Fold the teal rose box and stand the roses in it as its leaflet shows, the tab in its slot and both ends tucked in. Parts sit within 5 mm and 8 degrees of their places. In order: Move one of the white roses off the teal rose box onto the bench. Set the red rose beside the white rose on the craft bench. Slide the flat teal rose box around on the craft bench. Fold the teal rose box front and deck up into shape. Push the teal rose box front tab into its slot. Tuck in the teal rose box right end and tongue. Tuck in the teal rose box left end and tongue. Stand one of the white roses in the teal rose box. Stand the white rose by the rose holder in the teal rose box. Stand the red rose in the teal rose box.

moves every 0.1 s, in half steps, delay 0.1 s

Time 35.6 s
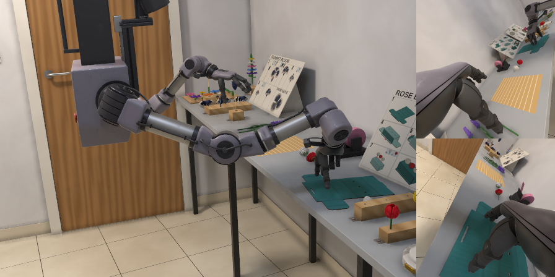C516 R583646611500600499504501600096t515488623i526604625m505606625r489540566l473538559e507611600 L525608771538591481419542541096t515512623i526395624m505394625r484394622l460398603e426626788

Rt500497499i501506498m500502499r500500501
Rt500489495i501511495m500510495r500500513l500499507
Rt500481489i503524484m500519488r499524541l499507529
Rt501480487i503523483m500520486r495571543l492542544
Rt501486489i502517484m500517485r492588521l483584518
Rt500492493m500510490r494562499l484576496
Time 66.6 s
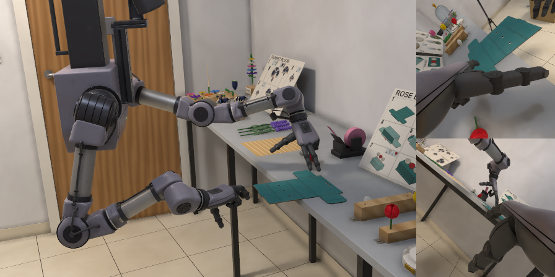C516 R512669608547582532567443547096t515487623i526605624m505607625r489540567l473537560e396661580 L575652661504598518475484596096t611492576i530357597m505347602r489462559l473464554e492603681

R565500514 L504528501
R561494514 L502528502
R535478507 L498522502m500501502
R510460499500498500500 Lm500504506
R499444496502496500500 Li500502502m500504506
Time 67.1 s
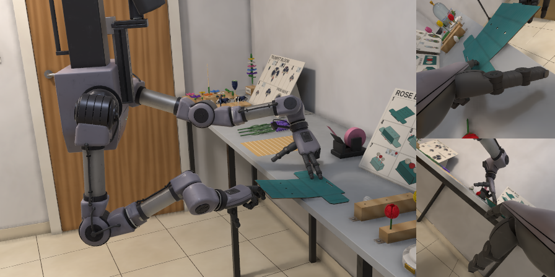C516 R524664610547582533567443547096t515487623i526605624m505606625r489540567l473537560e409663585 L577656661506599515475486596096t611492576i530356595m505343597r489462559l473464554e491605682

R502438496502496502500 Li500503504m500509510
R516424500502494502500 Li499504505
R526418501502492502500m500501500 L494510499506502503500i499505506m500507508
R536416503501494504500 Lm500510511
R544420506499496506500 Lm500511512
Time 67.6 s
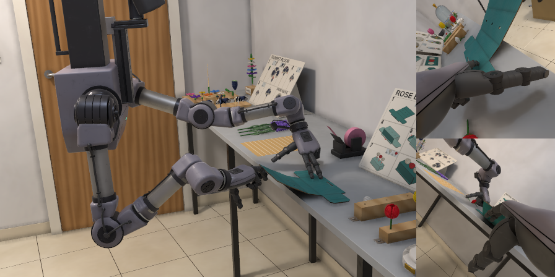C516 R529645610543582537566443550096t515487623i526605624m505605625r489540567l473537560e425663581 L577655660507599514475488596096t611492576i530357597m505345600r489462559l473464554e491606682

R555426513499498508500m500502500
R562432516499500510500 Li500503503
R570440519496504512500 Li500501501m500509509
R574450520496508512500 Li500500499m500507508
R580460524494512515500 Li500499498m500506507
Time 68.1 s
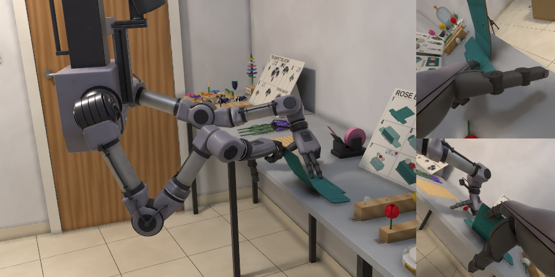C516 R546628614536587534572451550096t515487623i526605624m505606626r489540567l473537560e455655593 L577655660507599513475489596096t611492576i530357598m505346601r489462559l473464554e491606682

R583468527491514519500 Li500498497m500506506
R583482529491516521500m500502499 Lm500503503
R581494529489518523500m500503499 L492512501i500500501m500502502
R575506526487516523500 Li500503505m500505506
R568514523489512519500 Lm500508509
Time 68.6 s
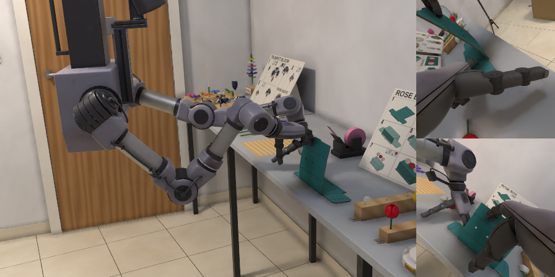C516 R565624621523594524585468543096t515487623i526605624m505606625r489540567l473537560e477637609 L577656661506599514475488596096t611492576i531355595m505343597r489462559l473464554e491606682

R541514511493508509500 Li499506507m500511512
R514508504 Li500503503m500511512
Rm500502500 Li500498497m500511511
R498504500500500500500 Li500496495m500510511
Li500497495m500510510
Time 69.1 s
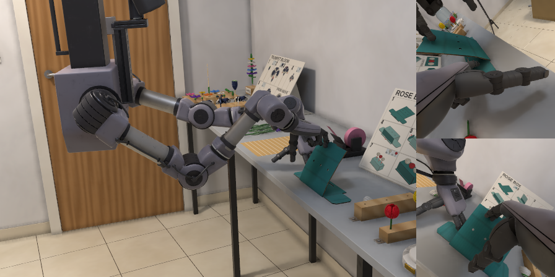C516 R573626623518596519588476540096t515487623i526605624m505607625r489540567l473537560e480633611 L577656660506599514475488596096t611492576i530356597m505346600r489462559l473464554e491606682

Li500500499m500509510
Li500502502
Rm500500501 Li500502503
Lm500510511
Rm500499500 Lm500511512
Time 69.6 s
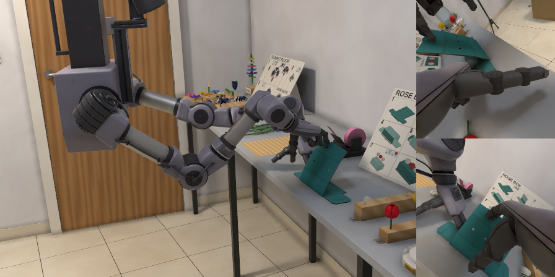C516 R573626623518596519588476540096t515487623i526605624m505608626r489540567l473537560e480633611 L577656660506599514475488596096t611492576i530356596m505345600r489462559l473464554e491606682

hold
Lm500510511
Lm500509509
Lm500507508
Lm500506507
Lm500507508
Lm500506507
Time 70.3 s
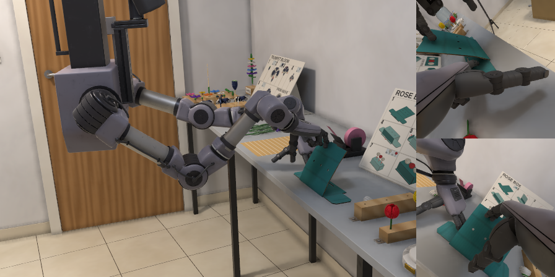C516 R573626623518596520588476540096t515487623i526605624m505607625r489540567l473537560e480633611 L577656661506599514475488596096t611492576i530356596m505344599r489462559l473464554e491606682

Li500501501m500505506
Li500501502m500504505
Li500502502m500504504
Rm500499500 Li500502503m500503504
Li500501501
Lm500506507
Li500496495m500503504
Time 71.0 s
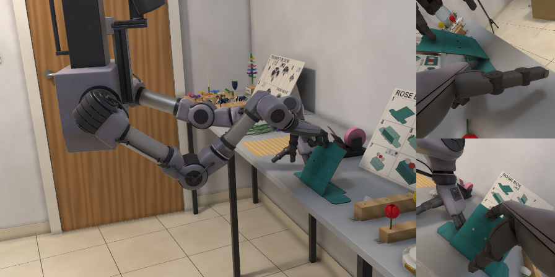C516 R573626623518596520588476540096t515487623i526605624m505606625r489540567l473537560e480633611 L577656661506599514475488596096t611492576i530356597m505343598r489462559l473464554e491606682

Rm500501500 Li501496495m500501502
Lm500502502
Li500496495m500500499
R498500500 Li500500499m500498497
Li500501502m500496494
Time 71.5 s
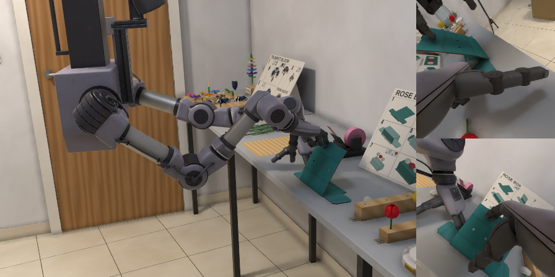C516 R573626623518596520588476540096t515487623i526605624m505606625r489540567l473537560e480633611 L577656661506599515475487596096t611492576i531352591m505343597r489462559l473464554e491606682

Rm500502500 Lm500496494
Li500499499m500497495
Lm500499498
Lm500502503
Li500501500m500504506
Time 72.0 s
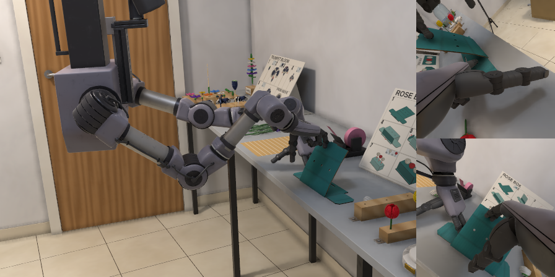C516 R573626623518596519588476540096t515487623i526605624m505606625r489540567l473537560e480633611 L576657661505599516475486596096t611492576i531352591m505339591r489462559l473464554e491605682

Lm500505507
Li500499498m500505508
Li500496495
hold
Li500497495m500506508
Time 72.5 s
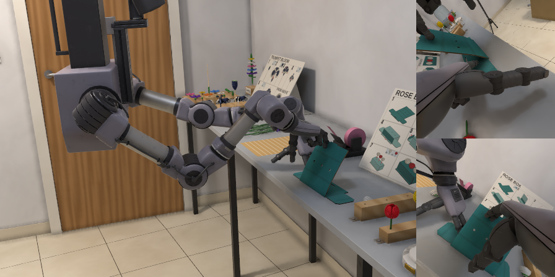C516 R573626623518596519588476540096t515487623i526605624m505606625r489540567l473537560e480633611 L576656660506599515475486596096t611492576i531352591m505341594r489462559l473464554e491605682

Li500504505m500508510
Li499506508m500509512
Lm500510513
R500502500 Li500503505
R522512503498500504500 Li499505506m500508510
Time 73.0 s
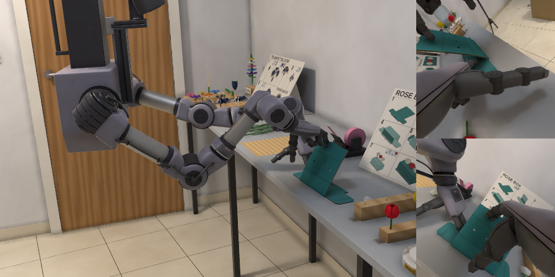C516 R573626623518596519588476540096t515487623i526605624m505606625r489540567l473537560e480633611 L577656660506599515476487596096t611492576i531355595m505342597r489462559l473464554e491605682

R547524508495498507500 Li499506507m500506507
R559534512493500509500 Lm500503504
R551538513491504509500 Lm500499499
R536544515489508509500 Li500503503m500496494
R526548517487512510500 Li500501501m500496494
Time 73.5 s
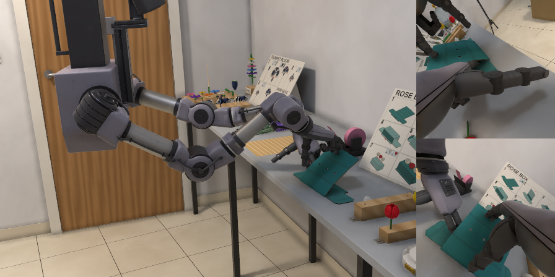C516 R585635625510599512591486540096t515487623i526605624m505606625r489540567l473537560e486624612 L577656660506599514476487596096t611492576i530356596m505342596r489462559l473464554e491605682

R518550516484512512500 Li500501500m500496494
R510548513482512514500 Li500502502
R501542508482510516500 Li499506507m500499498
R494534503482506516500 Li499509511m500501502
R488528500484504512500 Lm500503505
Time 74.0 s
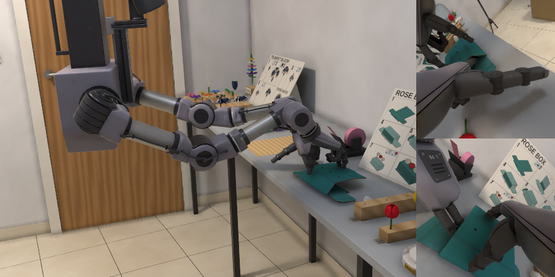C516 R588644627500600499595500532096t515487623i526606624m505609625r489540567l473537560e488618617 L576657661505599515475487596096t611492576i531351588m505339592r489462559l473464554e491605682

R482526498485504510500m500498501 Lm500503505
R478528495485502510500m500497501 Lm500504506
R478526495487500508500i500496502m500494502
R482524496491500507500m500493501 Li499509511
Ri499492503m500491502
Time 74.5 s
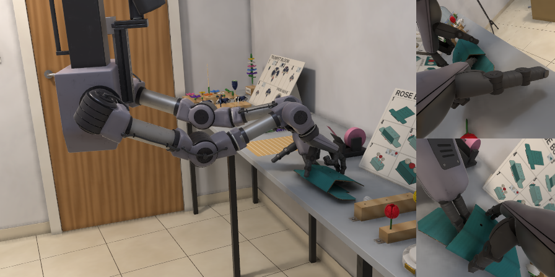C516 R585647627497599487595507530096t515487623i527611622m505613624r489540567l473537560e487619620 L577656661506599513476489596096t611492576i531350588m505341595r489462559l473464554e491606683

Ri499491503m500489502 Lm500502503
R487518494497500508500i499490503m500489502 Li499507510m500501502
Ri499489503m500488502 Li499506508m500501501
Ri499489503m500489502 Li499505508m500499500
R488514496i499488504m500488502 Lm500501502
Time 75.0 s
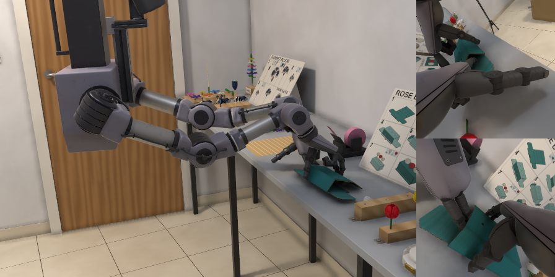C516 R585647627497599486595507530096t515487623i526609623m505609625r489540567l473537560e487619620 L577656661506599513476489596096t611492576i531349585m505339593r489462559l473464554e491607683

Ri499487504 Li499506509m500504506
Ri499486504m500489502 Li499509512m500505507
Ri498485504 Lm500506508
Ri498485504m500489501 Lm500506509
Rm500490501 Li499509512m500508510
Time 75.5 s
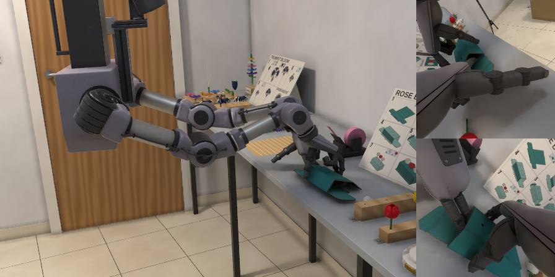C516 R585647627497599486595507530096t515487623i526606624m505606626r489540567l473537560e487618620 L577656661507599513476489596096t611492576i531349586m505340594r489462559l473464554e491607683

Lm500509512
hold
Li499509512
Rm500492501 Li499509511m500505507
Li499509511m500503504
Rm500493501 Lm500500501
Li499509511m500498497
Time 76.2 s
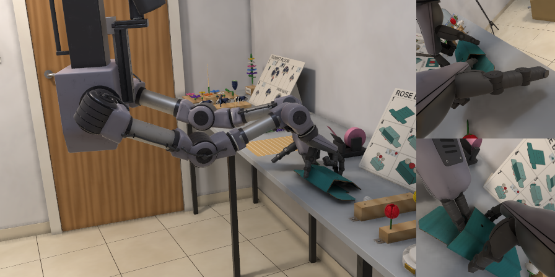C516 R585647627497599486595507530096t515487623i526605624m505605625r489540567l473537560e487618620 L577656661507599512476490597096t611492576i531351589m505342597r489462559l473464554e491607683

Lm500496494
Rm500494501 Li499509512
Li499509512m500499499
Li499509512m500501500
Rm500495501 Lm500501502
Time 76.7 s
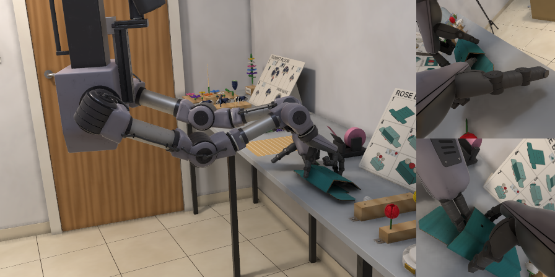C516 R585647627497599486595507529096t515487623i526604625m505605626r489540567l473537560e487618620 L577656661507599513476489596096t611492576i531350587m505340593r489462559l473464554e491607682

hold
Li499509512m500499500
Rm500496500 Li499509512
Li499509512m500501501
Li499509512m500504506
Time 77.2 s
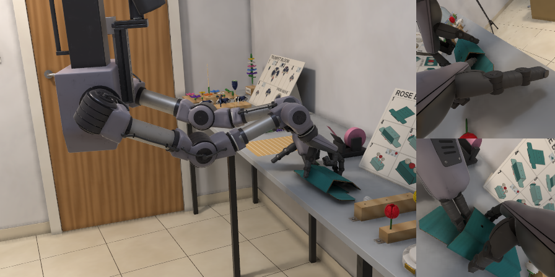C516 R585647627497599486595507529096t515487623i526604625m505604625r489540567l473537560e487618620 L577657661507599513476489596096t611492576i531349586m505339592r489462559l473464554e491607683

Rm500497501 Lm500508511
Rm500498501 Lm500510513
Li499509512
hold
Rm500498500
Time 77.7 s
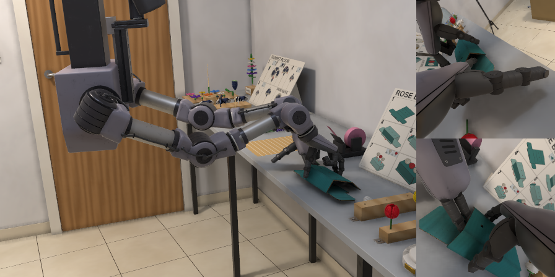C516 R585647627497599486595507529096t515487623i526604625m505605625r489540567l473537560e487618620 L577656661507599513476490597096t611492576i531351589m505342596r489462559l473464554e491607683

Li499509512m500507509
Rm500499500 Lm500506508
Lm500505507
Lm500503504
Li499509512m500501501
Rm500500501 Lm500498498
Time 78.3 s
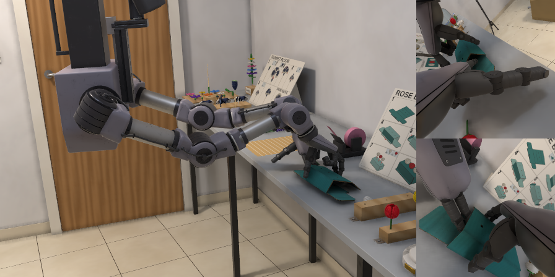C516 R585647627497599486595507529096t515487623i526604625m505605625r489540567l473537560e487618620 L577656661507599513476489597096t611492576i531352591m505343597r489462559l473464554e491607682

Lm500496494
hold
Rm500499500 Li499509511m500496494
Lm500496494
Rm500500499 Li499509512
Li499509512m500498496
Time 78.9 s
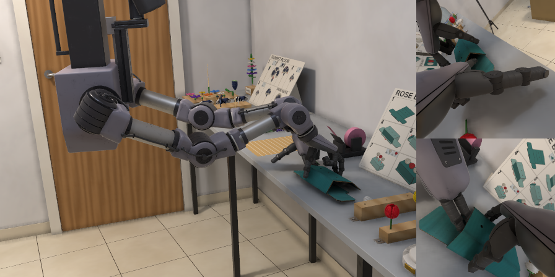C516 R585647627497599486595507529096t515487623i526604625m505606625r489540567l473537560e487619620 L577657661506599514476488596096t611492576i531350587m505340593r489462559l473464554e491607683

Li499509512m500499499
Lm500500499
Lm500499498
Lm500500501
Lm500504505
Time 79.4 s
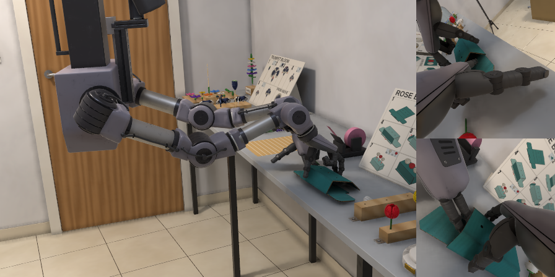C516 R585647627497599486595507529096t515487623i526604625m505606625r489540567l473537560e487619620 L576657661506599513476489596096t611492576i531351590m505341594r489462559l473464554e491607683

Li499508511m500506508
Li499506508m500502503
Li500503504m500498498
Li500500501m500496494
Li500499499m500496494
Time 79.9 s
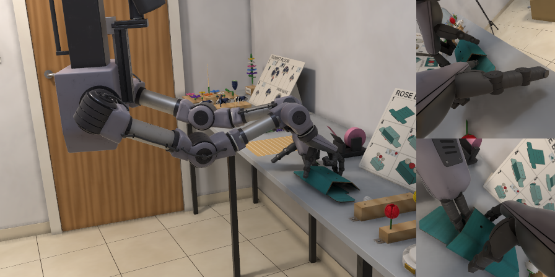C516 R585647627497599486595507529096t515487623i526604625m505606625r489540567l473537560e487619620 L577657661507599513476489596096t611492576i531351589m505341594r489462559l473464554e491607683

Li500500501m500497496
Li499505507m500501501
Li499507511m500503504
Li499508512m500503505
hold
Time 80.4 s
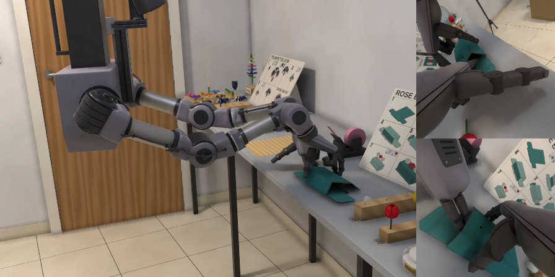C516 R585647627497599486595507529096t515487623i526603625m505606625r489540567l473537560e487619620 L577656661506599514476488596096t611492576i531351590m505341595r489462559l473464554e491607682

Li499508511m500500501
Li499507510
Li499507509m500499499
Lm500498497
Li499505507m500497496
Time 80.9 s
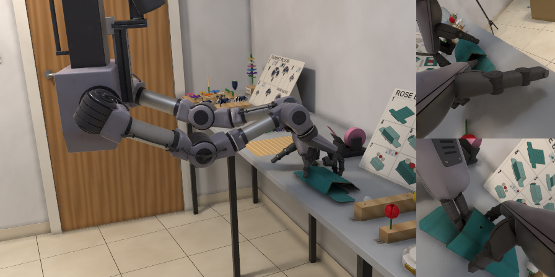C516 R585647627497599486595507529096t515487623i526603625m505606625r489540567l473537560e487619620 L577656661506599513476489596096t611492576i531352591m505341595r489462559l473464554e491607683

Li500504505
Li500503504m500497495
Li500503505m500499498
Lm500501501
Lm500504506
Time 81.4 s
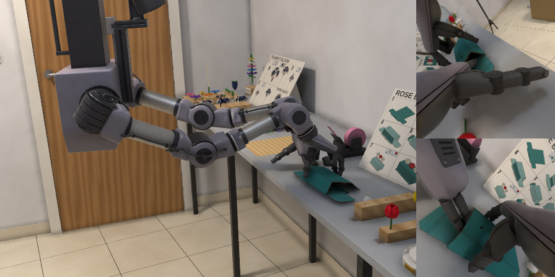C516 R585647627497599486595507529096t515487623i526603625m505606625r489540567l473537560e487619620 L576657662506599514476488596096t611492576i531349587m505339591r489462559l473464554e491607683

Li499508511m500508511
Li499508512m500510513
Li499509512m500510513
Lm500510513
Li499509512
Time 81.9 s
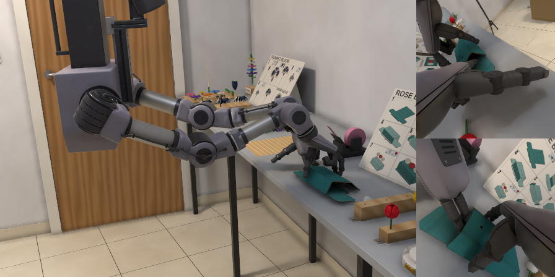C516 R585647627497599486595507529096t515487623i526603625m505606625r489540567l473537560e487619620 L577656661507599513476489597096t611492576i531352591m505342596r489462559l473464554e491607683

Li499509512m500508510
Lm500504505
Li499505507m500500501
Li500501502m500496494
Li500499498m500496494
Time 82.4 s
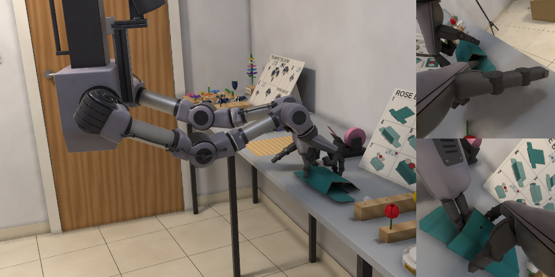C516 R585647627497599486595507529096t515487623i526603625m505606625r489540567l473537560e487619620 L577656661507599512477489597096t611492576i531353592m505343597r489462559l473464554e491607683

Li500499498m500496494
Li500498497m500496494
Li500497496m500496494
Lm500498497
Li500502504m500501502
